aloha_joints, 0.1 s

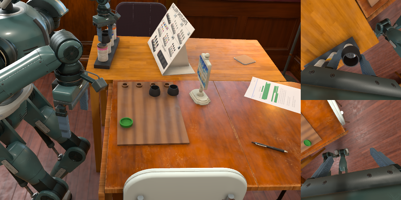R joints 109 67 -82 106 -75 111 -137, 399 -330 319, 1 0 -100, 0 -100 0, 110. L joints 75 124 -78 127 96 -84 -33, 201 497 173, 0 -1 -100, -59 -81 0, 53. Torso joints 338. Base. Camera 693 -911 838, -13 80 -58, 98 20 5
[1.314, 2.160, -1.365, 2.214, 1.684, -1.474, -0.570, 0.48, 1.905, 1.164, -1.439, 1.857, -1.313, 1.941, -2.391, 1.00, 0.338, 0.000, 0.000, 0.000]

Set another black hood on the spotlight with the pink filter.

[1.313, 2.163, -1.365, 2.215, 1.683, -1.475, -0.572, 0.39, 1.905, 1.164, -1.439, 1.858, -1.313, 1.941, -2.391, 1.00, 0.338, 0.000, 0.000, 0.000]
